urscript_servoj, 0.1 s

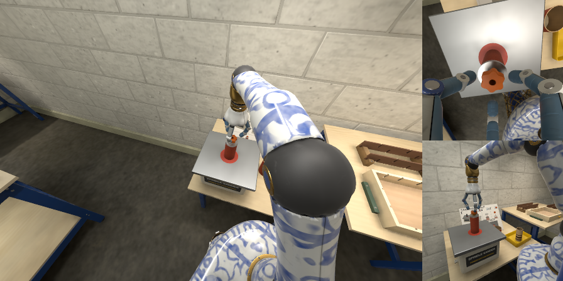R joints -70 26 -28 80 12 76 150, 375 380 351, 0 1 -100, -31 -95 -1, 55, tips 0 -36 146, 31 17 147, -30 18 147. Torso joints 511. Base. Camera -1 199 810, 49 40 -78, 63 -78 0
servoj([-1.2156, 0.4469, -0.4866, 1.4042, 0.2153, 1.3334, 2.6115])
rq_move(156)
set_thumb([0.000, -0.036, 0.146])
set_index([0.031, 0.017, 0.147])
set_middle([-0.030, 0.018, 0.147])
set_torso([0.511])
set_base([0.000, 0.000, 0.0000])

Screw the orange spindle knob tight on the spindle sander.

servoj([-1.2143, 0.3952, -0.4734, 1.3973, 0.1948, 1.3383, 2.5339])
rq_move(107)
set_thumb([0.000, -0.052, 0.146])
set_index([0.045, 0.026, 0.147])
set_middle([-0.045, 0.026, 0.147])
